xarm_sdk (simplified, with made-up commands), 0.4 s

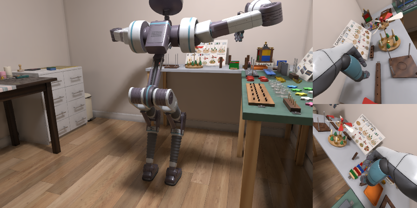R 552 -519 1059, 0 0 -100, 91 42 0, 24, tips 21 36 153, 34 80 154, 9 80 154. L 803 175 1000, 2 -3 -100, -43 90 -4, 8, tips 22 -38 153, 24 -78 155, 9 -54 92. Base. Camera -1491 -496 1032, 91 32 -26, 33 -94 -2
right.set_servo_cartesian([552.5, -518.5, 1058.5, -180.0, -0.2, 115.1])
right.set_gripper_position(174)
right.move_thumb(20.9, 35.6, 153.4)
right.move_index(33.7, 80.4, 154.4)
right.move_middle(8.7, 80.5, 154.4)
left.set_servo_cartesian([803.0, 174.7, 1000.3, -178.0, 0.1, -154.4])
left.set_gripper_position(58)
left.move_thumb(21.8, -37.7, 153.4)
left.move_index(23.7, -78.0, 155.0)
left.move_middle(8.7, -54.3, 92.4)
base.move(0.0, 0.0, 0.0)

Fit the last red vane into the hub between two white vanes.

right.set_servo_cartesian([552.6, -518.7, 1058.6, -179.9, -0.2, 115.1])
right.set_gripper_position(176)
right.move_thumb(20.9, 35.8, 153.4)
right.move_index(33.6, 81.2, 154.4)
right.move_middle(8.7, 81.2, 154.4)
left.set_servo_cartesian([819.8, 243.4, 928.5, -178.8, 0.1, -166.9])
left.set_gripper_position(57)
left.move_thumb(21.8, -37.8, 153.3)
left.move_middle(8.7, -54.6, 92.2)
base.move(-0.1, 0.0, 0.0)
